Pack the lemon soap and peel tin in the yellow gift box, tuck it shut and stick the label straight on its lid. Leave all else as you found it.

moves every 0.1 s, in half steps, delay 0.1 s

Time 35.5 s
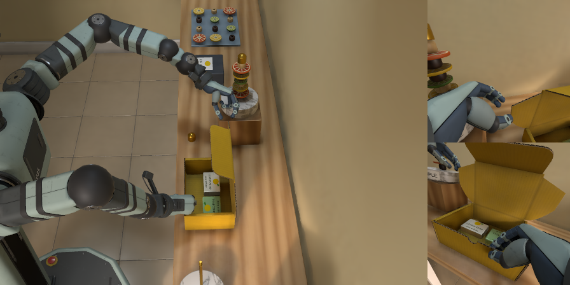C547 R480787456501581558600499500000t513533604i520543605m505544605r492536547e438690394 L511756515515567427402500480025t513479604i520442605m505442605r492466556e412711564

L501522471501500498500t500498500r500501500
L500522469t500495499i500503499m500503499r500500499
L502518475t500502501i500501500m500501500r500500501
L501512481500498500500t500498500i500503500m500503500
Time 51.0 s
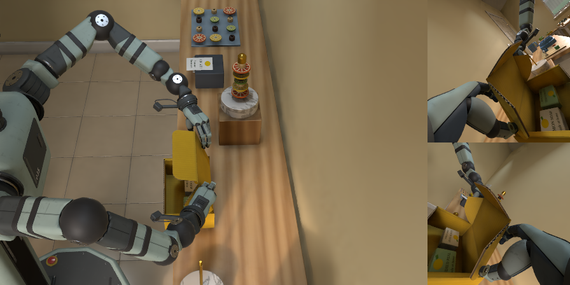C547 R494768442509586550551453573057t512505605i520575605m505574605r492534556e436693378 L490766497515586452441547566054t513494604i520427605m505427605r492466556e413705561

R504478491489544548500t500498500i499500500m500502500e476450518 L504476507506456548500t500501500i500499500m500499500e496460484
R501478489490546550500t500496500i500503500m500505500 L502478508506454550500t500504500i500497500m500496500
R501480489490548552500t500498500i500501500m500502500 L500480508506454550500t500501500i500499500m500499500
R503480489490548552500t501495500i500504500m500504500 L502478510504454550500t501505500i500496500m500495500
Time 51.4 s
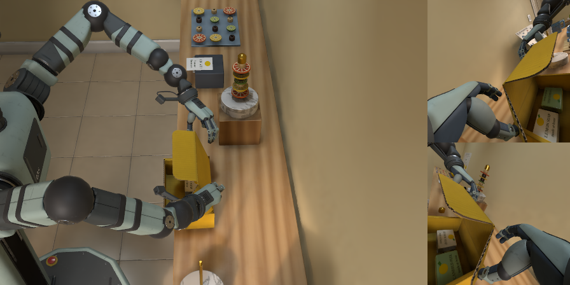C547 R495763440493591542582481554063t512502605i520577605m505577605r492534556e430681381 L491762499498590457412519543061t512497604i520424605m506424605r492466556e411696559

R503480489490546550500t501497500i500501500m500501500 L502480510505454552500t501502500i500499500m500499500
R503482489492546549500t501496500i500504500m500504500 L502480510505454552500t501505500i500496500m500496500
R503482489491546548500i500502500m500502500 L502482508506456548500t501502500i500499500m500499500
R501486489493538539500t501497500i500503500m500503500 L501484506505464538500t501504500i500496500m500495500
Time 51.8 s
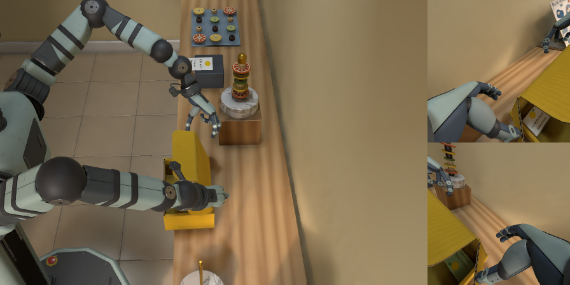C547 R496759438474587542596517523071t512497605i520580605m505580605r492534556e428676388 L491758501479587456402482511068t512501604i520421605m506421605r492466556e414688550

R498488492495526528500t500499500 L499488504503474528500i500497500
R497494495498512515500 L497494503502486516500t500502500m500497500
R498496499499504504500
hold
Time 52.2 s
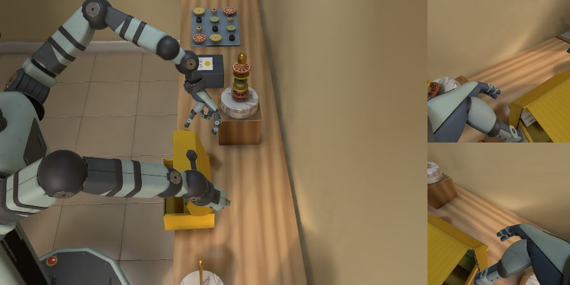C547 R496757437465582545592538502076t513495605i520583605m505583605r492534556e428675391 L491756502470582452408462492076t513505604i520417605m506416605r492466556e417685544

hold
hold
R491494504503500512500 L490494492495498512500
R483488513507502527500 L480488486490494525500
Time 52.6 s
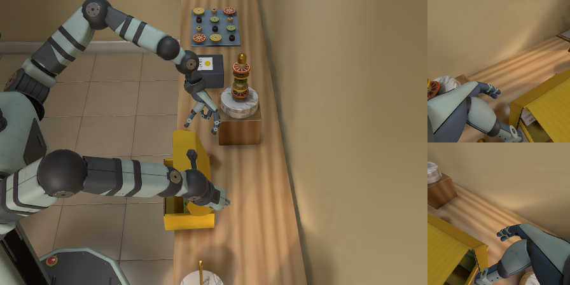C547 R496757437464582545592539502076t513495605i520583605m505583605r492534556e428675391 L491756502469582452408461491076t513505604i520417605m506416605r492466556e417685544

R474482519508506539500 L474482478486490536500
R471480526508506541500 L472480470485490539500
R477486539507504527500 L479486458490494527500
R485494547t500501500i500498500m500498500 L488494451t500498500i500502500m500502500
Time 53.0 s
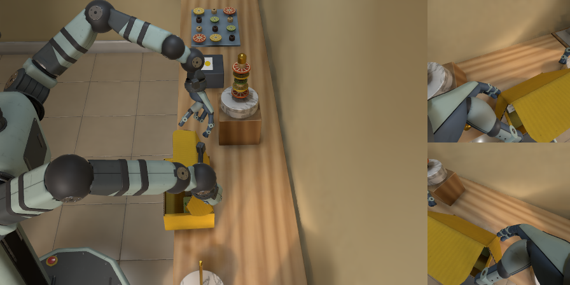C547 R490753442446568550579562502076t513495605i520583605m505583605r492534556e430678391 L486752497454567442422439491076t513505604i520417605m506416605r492466556e420685541

R485504539499498496500t500503501i500497501r500500499 L488502460501502496500t500495501
R481510521496496484500t500509501i499495501m500495500r500500498 L483508475504504484500t500498500m500501500
R475512508493494473500t500502500i500498500m500498500r500500499 L478512487508504475500t500498500i500501500m500501500
R470516503493494465500t500502500i500499500m500498500 L472514495512504466500t500493501i500504501m500504500r500500499
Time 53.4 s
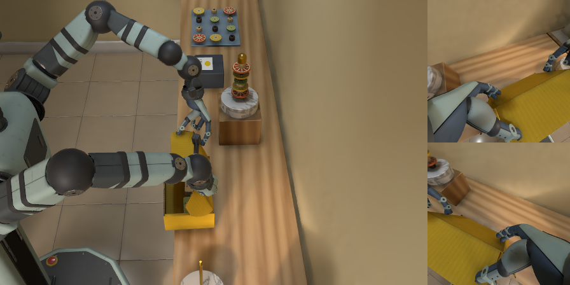C547 R487755449449571549582558502069t513499605i520580606m505580605r492534555e430677394 L484753490456570444419443491071t513502605i520419605m506418605r492466556e420685540

R467520500492496459500t500504500i500499500m500497500r500500499 L468518498513504460500t500490501i500506501m500506500r500500497
R465522500493496456500t500506500i500497500m500496500 L467520498512504458500t500493500i500504500m500504500e470498538
R467522500493496456500r500500498 L467522498512504458500t500496500i500502500
R467526500495498454500t499505500i500497500m499496500 L468526498512502456500r500500499
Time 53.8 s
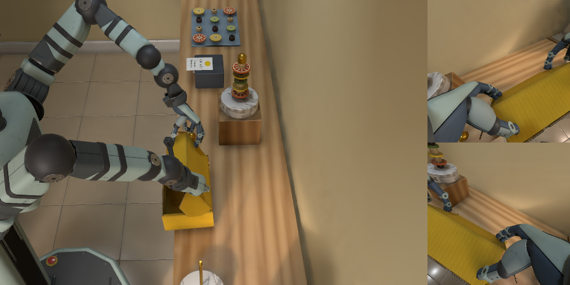C547 R482759448471585543595531503064t514502605i520577606m506579605r492534554e423669396 L479757489478585452405469490060t513495605i520424606m506421605r492466553e413682547

R471530499497500453500t499505500i500497500m499495500 L472528497509502454500t499497500i500503500m499505500
R472534497499500453500i500497500m499494500 L472530497507500453500
R473538500500500452500t499505500i500497500r500500502 L474538494505500453500t499496500
R477540500500500452500t498506500i500497500m500496500 L477540491504500451500t500496500i500502500m500503500
